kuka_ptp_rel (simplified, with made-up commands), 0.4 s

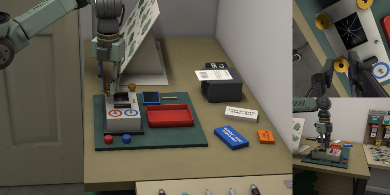R joints -8 114 74 111 62 96 -148, 476 -336 121, 0 0 -100, 65 -76 0, 22. Torso joints 543. Camera -84 -1502 767, 45 76 -47, 87 -50 2

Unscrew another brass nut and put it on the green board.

PTP_REL {A1 -11.53, A2 -6.29, A3 -9.10, A4 7.17, A5 0.05, A6 7.11, A7 28.21}
GRIP(0.2)
